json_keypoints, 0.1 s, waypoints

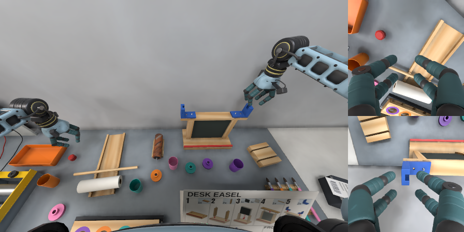R 540 -385 336, 2 -1 -100, -3 100 -1, 34, tips 18 -25 131, 19 25 131, -19 24 131, -19 -25 131. L 439 498 184, -1 -1 -100, 53 -85 1, 28, tips 18 22 131, 19 -22 131, -19 -22 131, -19 22 131. Base. Head -1 48. Camera 132 -1 690, 67 -1 -74, -2 -100 0
{"right": {"points": [537.8, -383.3, 455.6, 540.9, -411.4, 336.0, 539.5, -357.7, 335.4], "thumb": [18.3, -24.9, 130.7], "index": [18.6, 25.0, 131.1], "middle": [-18.6, 24.4, 130.6], "ring": [-18.6, -24.8, 130.7]}, "left": {"points": [439.4, 499.3, 303.9, 451.5, 477.4, 184.0, 425.8, 518.6, 183.8], "thumb": [18.5, 22.3, 131.3], "index": [18.6, -22.4, 131.1], "middle": [-18.6, -22.1, 131.1], "ring": [-18.6, 22.3, 131.1]}, "base": [0.0, 0.0, 0.000], "head": [-0.022, 0.837]}

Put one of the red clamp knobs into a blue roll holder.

{"right": {"points": [538.8, -383.9, 455.6, 541.9, -411.5, 335.9, 540.5, -358.7, 335.3], "thumb": [18.3, -24.9, 130.6], "index": [18.6, 24.9, 131.2], "middle": [-18.6, 24.5, 130.5], "ring": [-18.6, -24.9, 130.6]}, "left": {"points": [425.6, 565.2, 248.3, 431.6, 541.1, 128.4, 419.7, 588.9, 128.3], "thumb": [18.5, 22.7, 131.4], "index": [18.6, -23.0, 131.3], "middle": [-18.6, -22.4, 131.1], "ring": [-18.6, 22.6, 131.4]}, "base": [0.1, -0.2, 0.000], "head": [-0.011, 0.834]}
